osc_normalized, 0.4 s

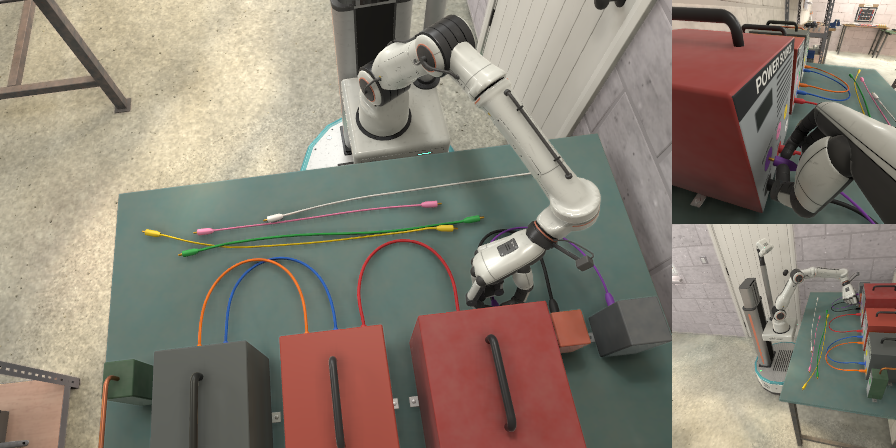R 739 130 903, 53 -4 -85, -9 -100 0, 1, tips 24 49 154, 26 80 157, 9 64 88, -14 61 80, -31 59 72. Base. Camera 963 -173 2021, -40 -1 -92, 13 99 -7

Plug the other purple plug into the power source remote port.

[0.014, 0.011, 0.047, 0.000, 0.000, 0.000, 1.00, 0.000, 0.000, 0.000, 0.000, 0.000, 0.000, 0.000, 0.000, 0.000, 0.000, 0.000, 0.000, 0.000, 0.000, 0.000, 0.000, 0.000, 0.000]
